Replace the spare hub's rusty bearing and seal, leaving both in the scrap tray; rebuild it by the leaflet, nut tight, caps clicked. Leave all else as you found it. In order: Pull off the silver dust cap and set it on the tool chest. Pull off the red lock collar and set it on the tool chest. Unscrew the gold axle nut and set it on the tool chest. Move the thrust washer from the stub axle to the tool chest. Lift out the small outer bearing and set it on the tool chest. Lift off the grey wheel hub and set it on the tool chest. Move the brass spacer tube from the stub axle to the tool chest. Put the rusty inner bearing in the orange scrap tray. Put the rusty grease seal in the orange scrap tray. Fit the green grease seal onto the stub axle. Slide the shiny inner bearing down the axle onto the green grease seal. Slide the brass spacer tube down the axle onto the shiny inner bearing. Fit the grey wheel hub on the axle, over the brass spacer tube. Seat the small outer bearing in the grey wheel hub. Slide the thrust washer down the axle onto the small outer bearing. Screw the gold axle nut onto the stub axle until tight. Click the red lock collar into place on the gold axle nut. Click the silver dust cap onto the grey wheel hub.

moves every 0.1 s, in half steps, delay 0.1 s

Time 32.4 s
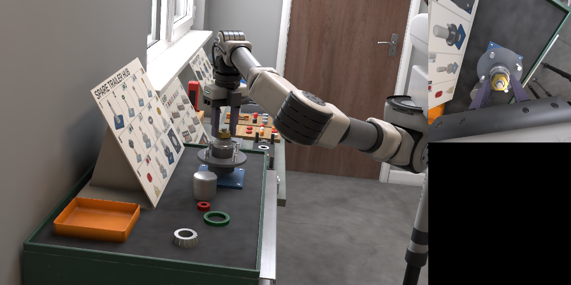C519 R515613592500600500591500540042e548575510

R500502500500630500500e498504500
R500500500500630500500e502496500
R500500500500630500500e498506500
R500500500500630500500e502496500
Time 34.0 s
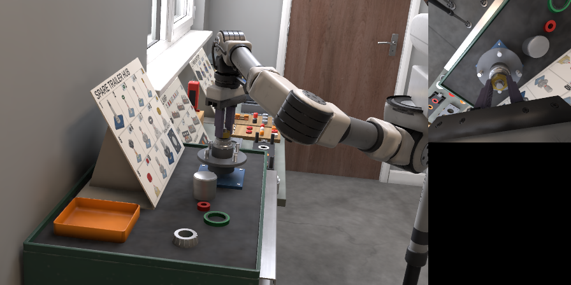C519 R515613592500600500437500422029e548575510

hold
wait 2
R500500500500450500500
R500500500500400500500
R500500500500372500500
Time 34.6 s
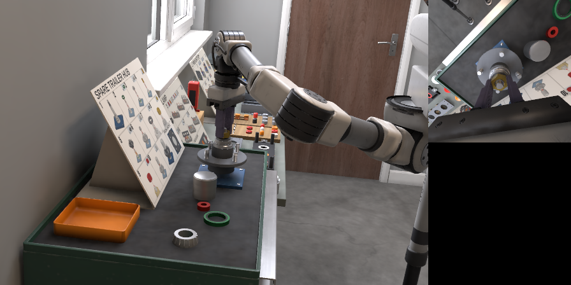C519 R515613592500600500464500407029e549572509

R500498500500370500500
R500500500500370500500e510478501
R500498500500370500500e504492500
R500498500500370500500e498504500
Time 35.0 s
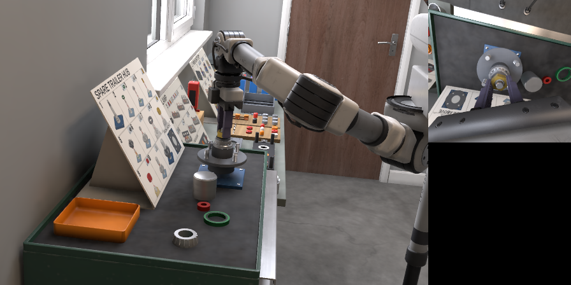C519 R515613592500600500551500414029e552567510

R500498500500370500500e502496500
R500498500500370500500e500498500
R500500500500370500500e498502500
R500500500500370500500e500500500
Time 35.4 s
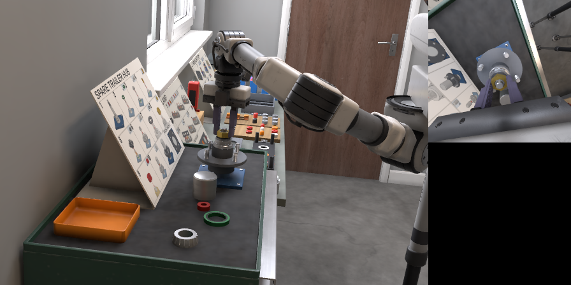C519 R515613592500600500597500475029e552566509

R500500500500370500500e500500500
R500500500500370500500e502494502
R500500500500370500500e498506500
R500500500500370500500e502496502
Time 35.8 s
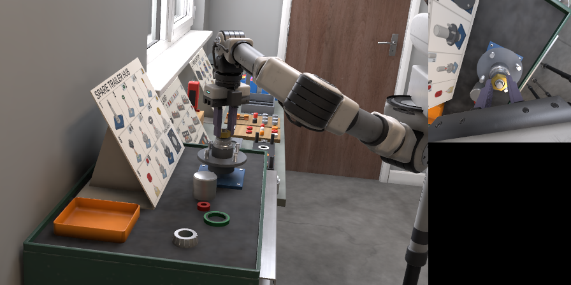C519 R515613592500600500572500569029e552566509

R498500500500370498500e498502500
R498500500500370500500e502494500
R498500500500372500500e498506498
R498500500500370500500e502496500
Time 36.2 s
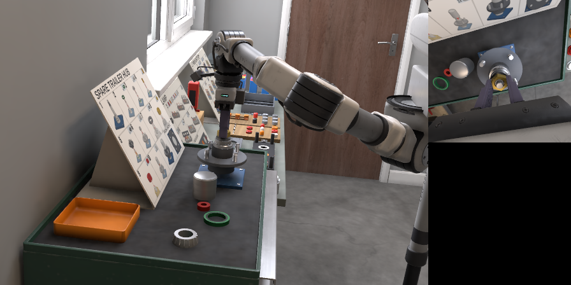C519 R515613592500600500492500600029e552566510

R498500500500370500500e500500500
R500500500500370500500e500502500
R498500500500374500500e498504500
R500500500500388500500
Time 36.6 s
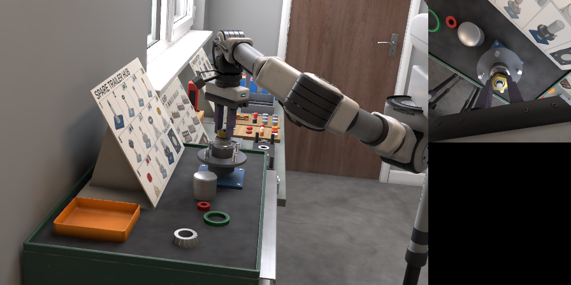C519 R515613592500600500424500565029e552566510

R500500500500410500513
R500500500500444500500
R500500500500474500500e502496500
R500500500500492500500
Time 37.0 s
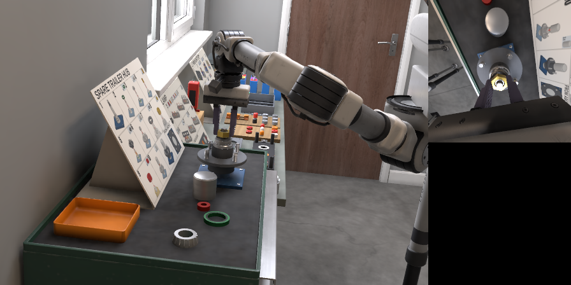C519 R515613592500600500401500516032e554563510

hold
hold
hold
hold
R500500500500550500500
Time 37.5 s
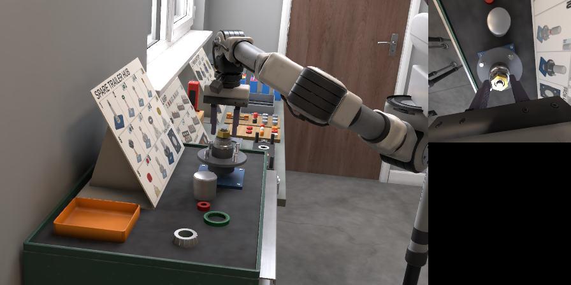C519 R515613592500600500401500514042e553563510

R500500500500600500500
R500500500500628500500
R498500500500630500500
R500500500500630500500e480550500
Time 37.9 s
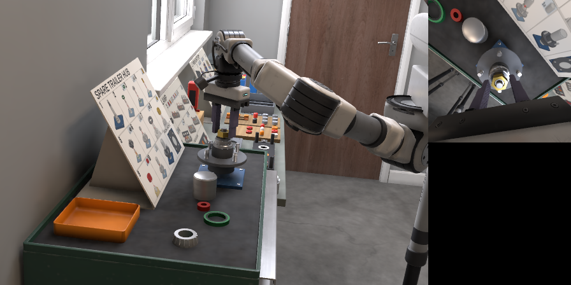C519 R515613592500600500439500579042e550571510

R500500500500630500500e488530501
R500502500500630500500e494514501
R500500500500630500500e502496498
R500500500502630500500e500500500
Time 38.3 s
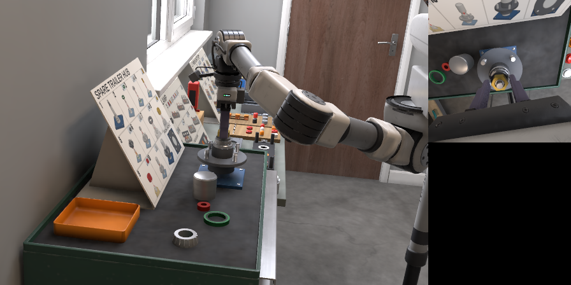C519 R515613592500600500524500597042e548575510

R500500500502628500500e500504498
R500500500500628500500e500500500
R500500500500630502500e500500500
R500500500500630500500e502496500
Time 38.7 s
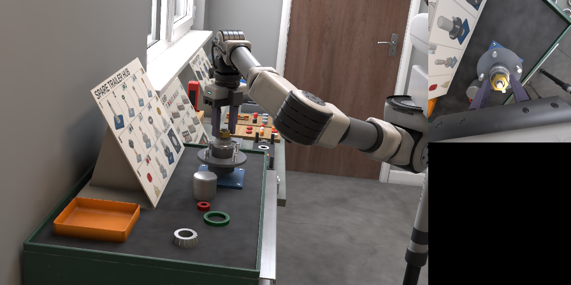C519 R515613592500600500591500542042e548575510

R500500500500630500500e500500500
R500500500500630500500e502496500
R500500500500630500500
R500500500500630500500e500498500
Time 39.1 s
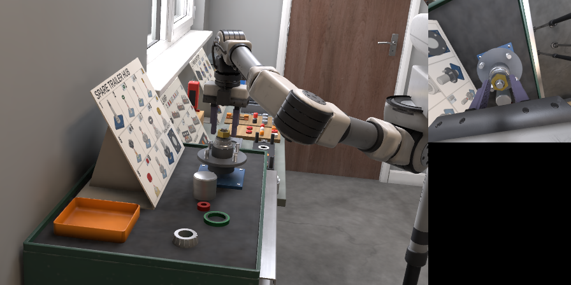C519 R515613592500600500589500455042e548575510

R500500500500630500500e500502498
R500500500500628500500e506488497
R500500500500630500500
R498500500500630500500e502496500
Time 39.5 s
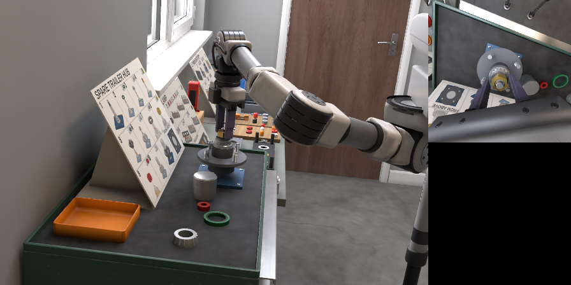C519 R515613592500600500532500405042e548575510

R500500500500626500500e500500500
R500500500500608500500
R502500500500586500460e496510500
R500502500500554500460
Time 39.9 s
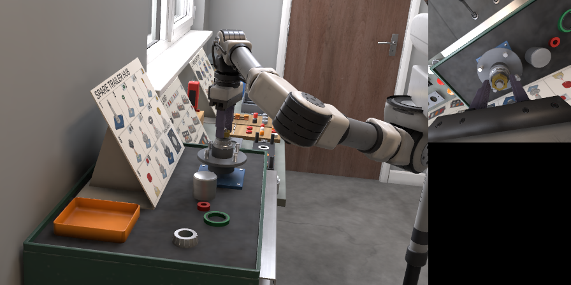C519 R515613592500600500447500415042e547576510

R500500500500526500460
hold
R500500500500502500460
R500500500
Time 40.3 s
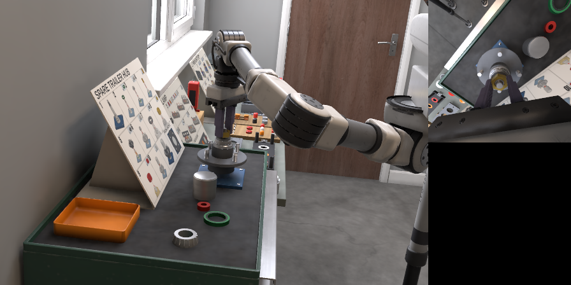C519 R515613592500600500438500422029e547577510

hold
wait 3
R500500500500450500500e510476497
R500500500500400500500
R500500500500372500500
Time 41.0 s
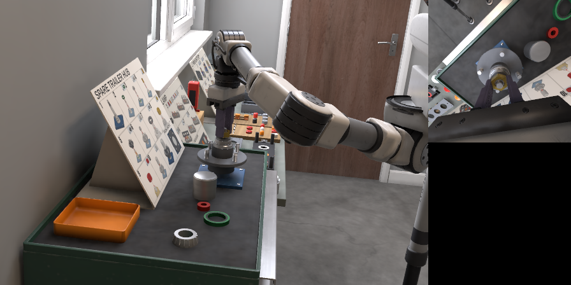C519 R515613592500600500465500406029e549573509

R500500500500370500500
R500500500500370500500e516466502
R500500500500370500500e510480501
R500500500500370500500e500500500
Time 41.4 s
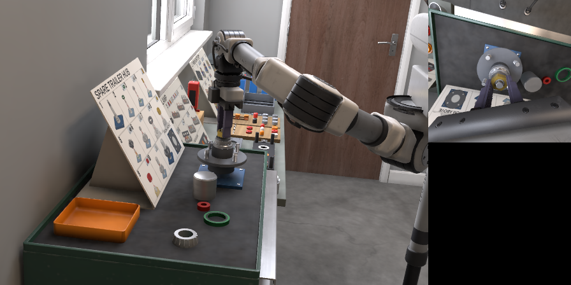C519 R515613592500600500552500414029e552566509

R500500500500370500500e500498500
R500500500500370498500e498502500
R500500500500370498500e502494502
R500500500500370500500e498506500
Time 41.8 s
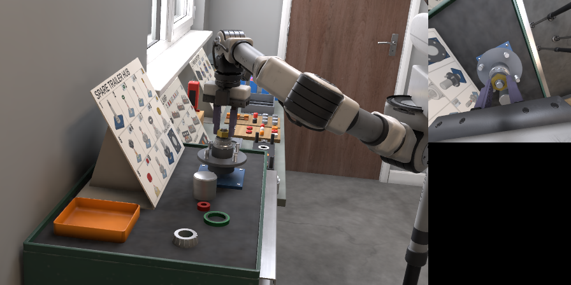C519 R515613592500600500599500487029e552566509

R500500500500370498500e498504500
R500500500500370498500e496506500
R500500500500370500500e500496502
R498500500500370500500e500500500
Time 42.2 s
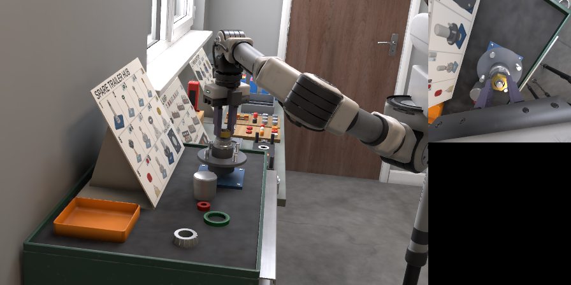C519 R515613592500600500572500570029e552566510

R498500500500370500500e498504500
R498500500500370500500e500500500
R498500500500370500500e500500500
R498500500500370500500e504494500
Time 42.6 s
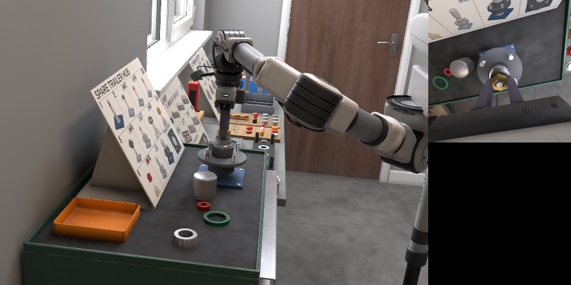C519 R515613592500600500490500600029e552566510

R498500500500370500500e498504500
R498500500500370500500e500500500
R498500500500374500500e498508496
R498500500500392500500
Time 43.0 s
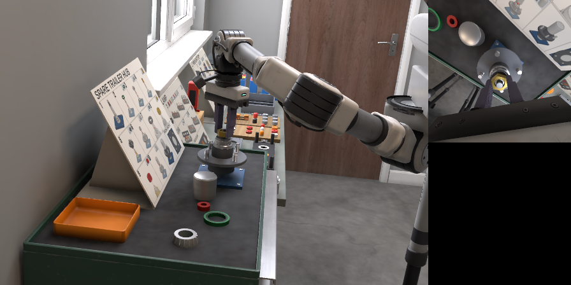C519 R515613592500600500416500555029e552566510

R498500500500416500513e506488499
R500500500500448500500
R500500500500474500500
hold
